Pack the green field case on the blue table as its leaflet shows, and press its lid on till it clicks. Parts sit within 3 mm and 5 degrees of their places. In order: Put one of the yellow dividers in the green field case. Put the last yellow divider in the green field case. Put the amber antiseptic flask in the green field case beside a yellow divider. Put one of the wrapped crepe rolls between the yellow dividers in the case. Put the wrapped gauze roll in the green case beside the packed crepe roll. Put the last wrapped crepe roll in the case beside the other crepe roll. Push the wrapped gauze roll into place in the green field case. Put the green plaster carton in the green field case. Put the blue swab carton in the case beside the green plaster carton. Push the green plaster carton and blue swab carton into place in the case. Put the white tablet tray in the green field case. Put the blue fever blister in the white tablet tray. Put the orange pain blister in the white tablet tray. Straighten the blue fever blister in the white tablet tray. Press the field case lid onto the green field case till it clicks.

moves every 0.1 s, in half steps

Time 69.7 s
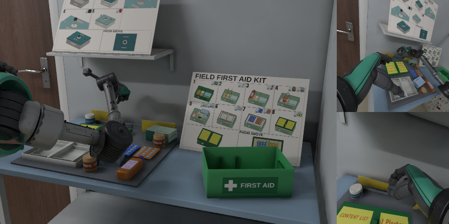C517 R443594600476587542545471584019t515529624i524564625m506564625r490540566l478539560e460588479 L362552537580555475466507406096t515512623i521394624m504394625r487393622l472396602e263594506

R450522588464492499500
R457514574464492499500
R465512558469492499500
R474518540475492498500
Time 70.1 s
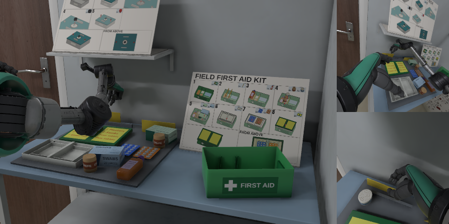C517 R434599615475595518539493592019t515529624i524564625m506564625r490540566l478539560e441574500 L362552537580555475466507406096t515512623i521394624m504394625r487393622l472396602e263594506

R486522522481494497500
R495514509
hold
hold
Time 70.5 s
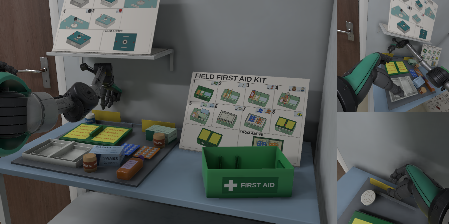C517 R432602617475597509536500593019t515529624i524564625m506564625r490540566l478539560e433567505 L362552537580555475466507406096t515512623i521394624m504394625r487393622l472396602e263594506

hold
hold
R499510503499500498500
R500524504
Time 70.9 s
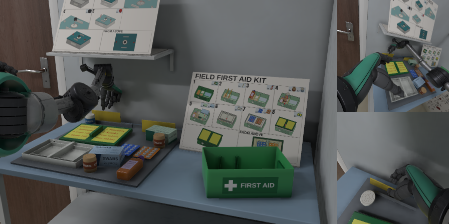C517 R432604618476597509536500593019t515529624i524564625m506564625r490540566l478539560e433567506 L362552537580555475466507406096t515512623i521394624m504394625r487393622l472396602e263594506

R499530503
R498528501
R498522501
R500518500
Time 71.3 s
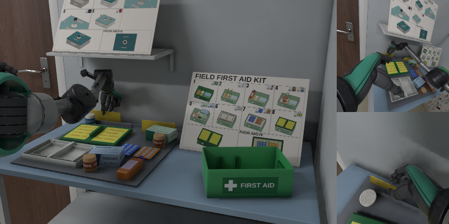C517 R432609618476597509536500593019t515529624i524564625m506564625r490540566l478539560e431568506 L362552537580555475466507406096t515512623i521394624m504394625r487393622l472396602e263594506

hold
hold
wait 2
R499500498
Rt500505500i500495500m500495500
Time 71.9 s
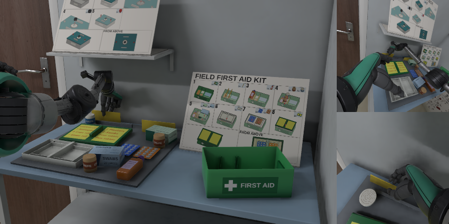C517 R432610618476597509536500593019t515529624i524564625m506564625r490540566l478539560e431569506 L362552537580555475466507406096t515512623i521394624m504394625r487393622l472396602e263594506

hold
R500498500i500495500m500495500
Rt500504500i500494500m500495500
Rt500504500i500495500m500495500
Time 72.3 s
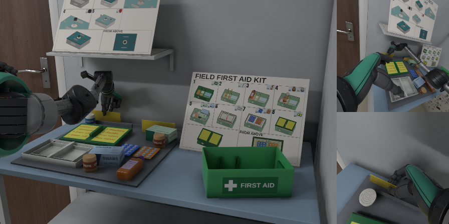C517 R432610618476597509536500593007t515535624i524557626m506557625r490540566l478539560e431569506 L362552537580555475466507406096t515512623i521394624m504394625r487393622l472396602e263594506

Rt500504500i500494500m500495500
Rt500504500i500494500m500495500
Rt500504500m500496500
Rt500504499i499497499m500498499
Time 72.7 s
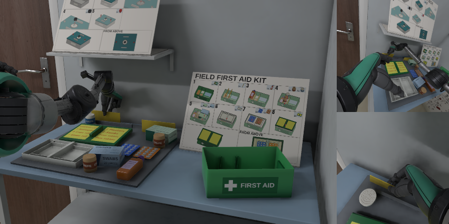C517 R432610618476597509536500593000t515537625i525552626m506553626r490540566l478539560e431569506 L362552537580555475466507406096t515512623i521394624m504394625r487393622l472396602e263594506

Rt501513495i498495497m500496497r500500498l501501498
Rt502521491i497492496m499492495r500500497
Rt503522490i498493496m499492495l501500497
R502484499t504524491i498492496m499490495r500500497l501500498
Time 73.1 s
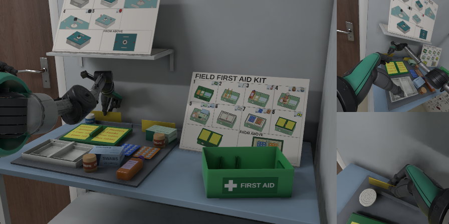C517 R432610618476597509536500593000t514538624i523550625m506552625r490540563l479540557e431569506 L362552537580555475466507406096t515512623i521394624m504394625r487393622l472396602e263594506

R501456497502502499500t504523491i498492496r500500497l500500498
R511444486505508498500i498492496l500500498
R525460467510512493500r500500497l500500498
R540480451514516492500
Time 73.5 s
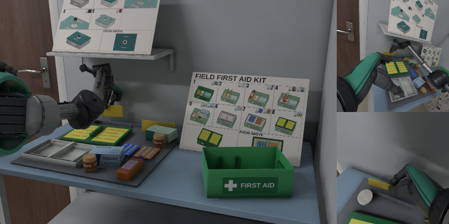C517 R435601614480597516542494591000t514538624i523549625m506552625r490540560l479540554e438572502 L361552537580555475466507406096t515512623i521394624m504394625r487393622l472396602e263594506

R546484442516516491500r500501497l500501498
R559480427516518493500e586542424
R569476414516520493500e588532412
R575476407517520494500r500501498l500501498e583524408
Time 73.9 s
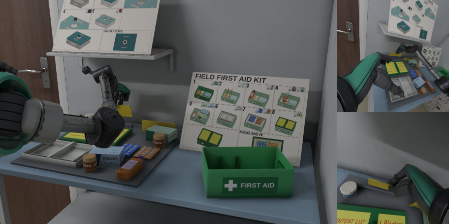C517 R448597600489595530553480583000t514538624i523549625m506552625r490541558l478541553e455582487 L362552537580555475466507406096t515512623i521394624m504394625r487393622l472396602e263593506

R572476406514518496500
R573478408512518497500
R574476410510518498500i498493497r499501499
R575478409509518500500
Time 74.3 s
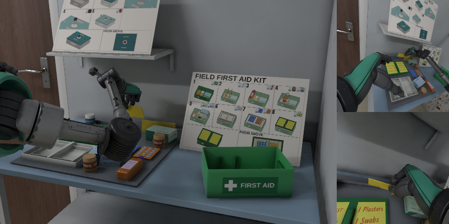C517 R463592582495592539562472573000t514538624i523549625m506552625r490542556l478541551e469584468 L362552537580555475466507406096t515512623i521394624m504394625r487393622l472396602e262594506

R576476406507516501500
R575478407507516501500e550450396
R575478407505516502500
R575480407503516503500
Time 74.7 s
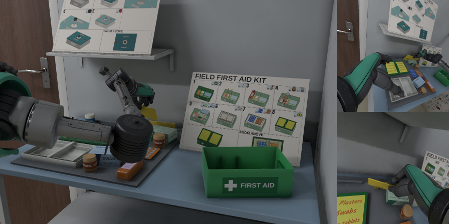C517 R478588563499590545571469563000t514538624i523549625m506552625r489542556l478542551e479575447 L362552537580555475466507406096t515512623i521394624m504394625r487393622l472396602e263594506

R572478411502514504500
R563480417500512504500e505328404
R560482418500512504500e482332420
R566482413499514507500
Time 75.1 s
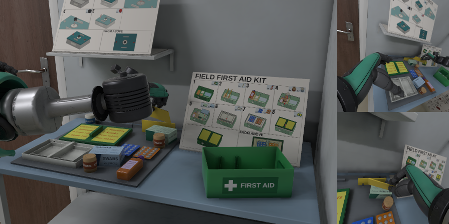C517 R491584546501589546577470556000t514538624i523549625m506552625r489542556l478542551e481544427 L362552537580555475466507406096t515512623i521394624m504394625r487393622l472396602e263594506

R571484409497514508500
R574484405497516508500
R571488404496514506500
R569490405494514507500
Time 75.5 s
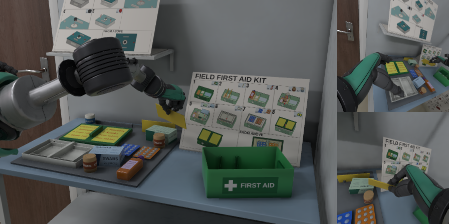C517 R506582527501590544584475548000t514538624i523549625m506552625r489542556l478542551e471525413 L362552537580555475466507406096t515512623i521394624m504394625r487393622l472396602e262594506

R570490407493514508500
R570492407491514509500
R572494406491512509500
R569498405491512509500
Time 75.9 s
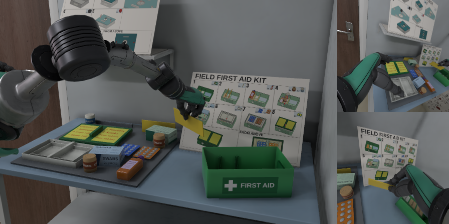C517 R520581507499592539589483541000t514538624i523549625m506552625r489542556l478542551e462516406 L362552537580555475466507406096t515512623i521394624m504394625r487393622l472396602e262594506

R569498405491514509500t505524491
R568502403487514510500
R567506406486514508500
R564512408484516509500
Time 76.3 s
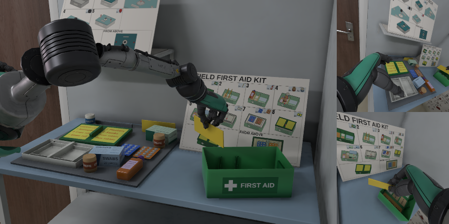C517 R534582488497595532594492533000t514538625i523549625m506552625r489542556l478542551e459517401 L362552537580555475466507406096t515512623i521394624m504394625r487393622l472396602e262594506

R558516415484516509500
R542524437486516508500
R525530463492514506500
R512524483495510502500
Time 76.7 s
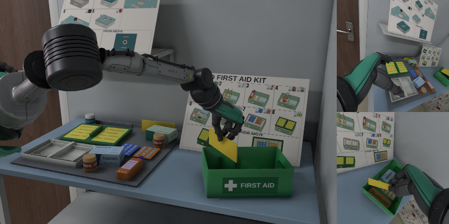C517 R541587476494597525597500524000t514538625i523549625m506552625r489542556l478542551e461519400 L362552537580555475466507406096t515512623i521394624m504394625r487393622l472396602e262594506

hold
hold
hold
hold
hold
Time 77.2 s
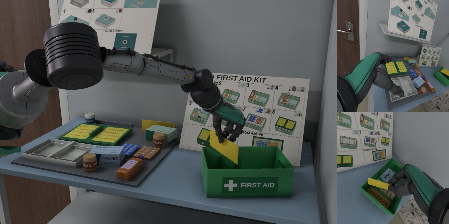C517 R542588476495597525597500523000t514538625i523549625m506552625r489542556l478542551e461518401 L362552537580555475466507406096t515512623i521394624m504394625r487393622l472396602e262593506

R502506504500516500500
R503512507499530498500
R501520508499524498500t506524490
R500522504500512500500
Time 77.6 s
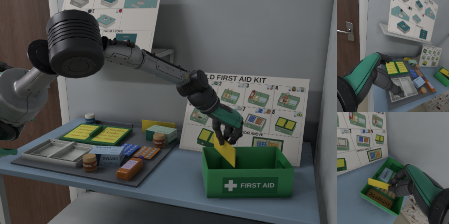C517 R542590477499597525600499509000t514538625i524549625m506552625r489542556l478542551e461514406 L362552537580555475466507406096t515512623i521394624m504394625r487393622l472396602e262593506

R500522500500514500500
R499518498500526500500
R497516499500532500500
R498516501500532500500e501482537
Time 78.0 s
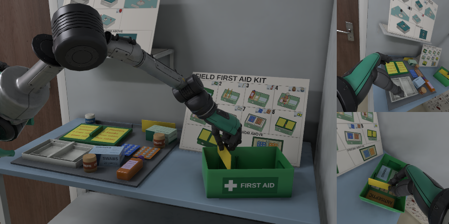C517 R542594477503597525600499491000t514538625i524549625m506552625r489542556l478542551e461511412 L362552537580555475466507406096t515512623i521394624m504394625r487393622l472396602e262593506

R498514501500522500500
R500512500
hold
R499502498
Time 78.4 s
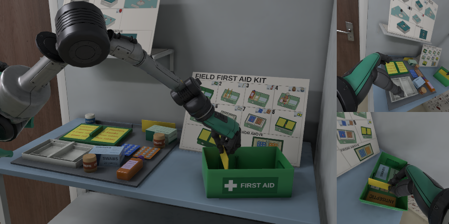C517 R542596477505597524599499484000t514538625i524549625m506552625r489542556l478542551e462510415 L362552537580555475466507406096t515512623i521394624m504394625r487393622l472396602e263594506

hold
hold
R502500499
R501502497503498501500
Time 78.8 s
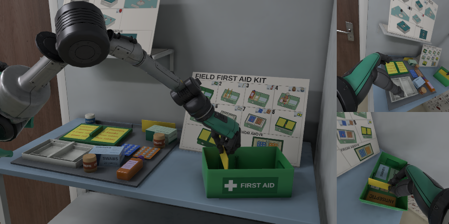C517 R542596477505597524599499484000t514538625i524550625m506552625r489542556l478542551e462510415 L362552537580555475466507406096t515512623i521394624m504394625r487393622l472396602e262594506

R501506497
R499510498
R500512500
R500514500
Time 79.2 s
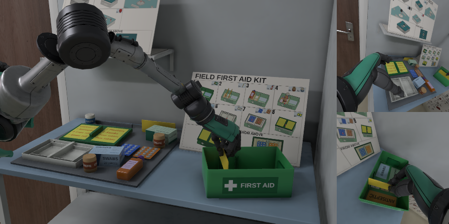C517 R542599476504597525599500485000t515538625i524550625m506552625r489542556l478542551e463511415 L362552537580555475466507406096t515512623i521394624m504394625r487393622l472396602e263594506

R500518500
R499526498
R499530498
R500530500
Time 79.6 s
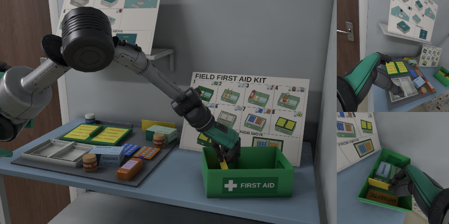C517 R542604476504597525599500485000t515539625i524550625m506552625r489542556l478542551e464512416 L362552537580555475466507406096t515512623i521394624m504394625r487393622l472396602e263594506

R500530500
R500528500
R500524500
R500518500
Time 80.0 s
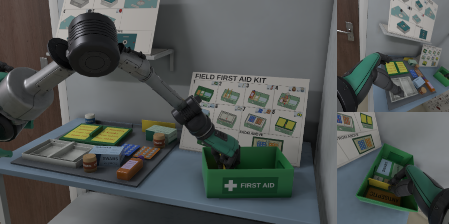C517 R543610476504597525599500485000t515539625i524550625m506552625r489542556l478542551e467515417 L362552537580555475466507406096t515512623i521394624m504394625r487393622l472396602e263594506

R500514500
R500512500
R499508498
hold
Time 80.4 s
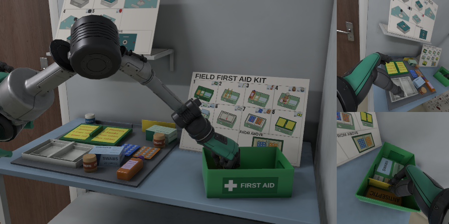C517 R542611476504597526599499485000t515539625i524550625m506552625r489542556l478542551e467516417 L361552537580555475466507406096t515512623i521394624m504394625r487393622l472396602e263594506

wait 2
Rt503513496i499497499m500495498
Rt500501500i500501500m500499500
Rt500499500m500501500
Rt500499500i500502501m500502500
Rt500498499i500505501m500502499
Ri500504501m500503500
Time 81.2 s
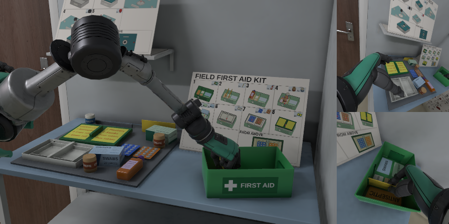C517 R543612476504597525599500485002t515536625i523551626m506555625r489542556l478542551e468516417 L362552537580555475466507406096t515512623i521394624m504394625r487393622l472396602e263594506

Rt500492499i500511499m500508500r500500503l500499503
Rt500494500i500511498m500507500r500499504
Rt501497500i501513499r500498507l501498506
Ri501505500
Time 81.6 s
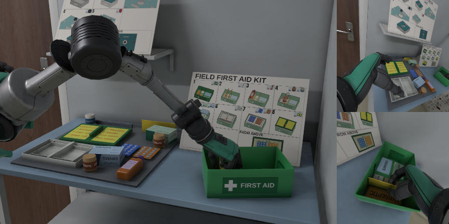C517 R542612476504597525599500485017t515530624i523562625m506562625r490541560l478540555e468516417 L362552537580555475466507406096t515512623i521394624m504394625r487393622l472396602e263594506

Rr500500503l500500503
Ri500498500r500500502l500500502
Rr500500502
hold
Rr500500502l501500501
R500482500t500498500i500502500m500502500
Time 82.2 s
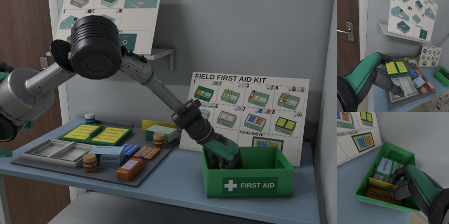C517 R542612476504597525599500485016t515531624i524563625m506562625r490541565l478539559e468516417 L362552537580555475466507406096t515512623i521394624m504394625r487393622l472396602e263594506

R500452500
R498426501500498500500i500501500
R495416504500494500500
R485428526501484497500
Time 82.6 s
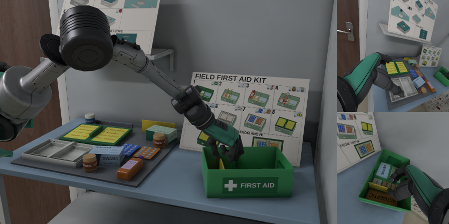C517 R542599477504597525599499487020t515529624i524564625m506564625r490541566l479539559e463511415 L362552537580555475466507406096t515512623i521394624m504394625r487393622l472396602e263594506

R470454560504474494500e487484499
R455480586505468491500
R448492598505466491500
R445498602503466492500
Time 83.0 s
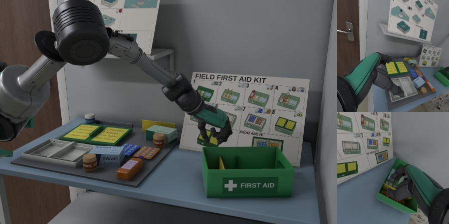C517 R534593492504596529600494507020t515529624i524564625m506564625r490541566l479539559e462509416 L362552537580555475466507406096t515512623i521394624m504394625r487393622l472396602e262594506

R444504600503466492500
R443508598504464494500
R443512598502462495500
R443512598500462496500
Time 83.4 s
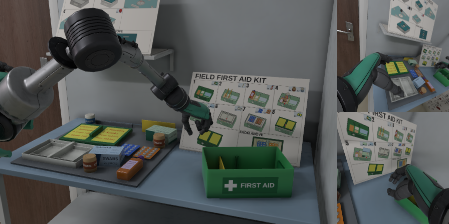C517 R523594512501595530594489531020t515529624i524564625m506564625r490541566l479539559e467514420 L362552537580555475466507406096t515512623i521394624m504394625r487393622l472396602e263594506

R443514598498462496500e529530540
R443514598498462496500e529532546
R445514597497462497500
R446512599497462499500
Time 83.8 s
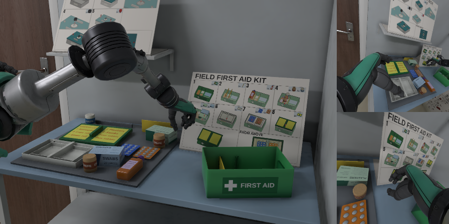C517 R511597533496596527582488556020t515529624i524564625m506564625r490541566l479539559e473521429 L362552537580555476466507406096t515512623i521394624m504394625r487393622l472396602e262593506

R446512599496460500500e526550558
R447510601496460502500e519542571
R447508603495462502500e506528583
R447504603495464504500e496518594
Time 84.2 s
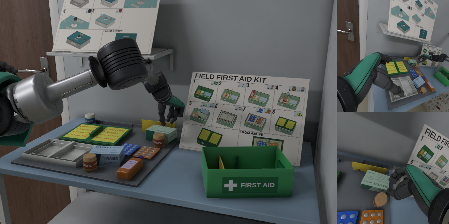C517 R500599553488597521564491576020t515529624i524564625m506564625r490541566l479539559e477529444 L362552537580555476466507406096t515512623i521394624m504394625r487393622l472396602e262593506

R448502604494466505500
R451500605496468506500
R452500603497468508500
R460506586497474508500
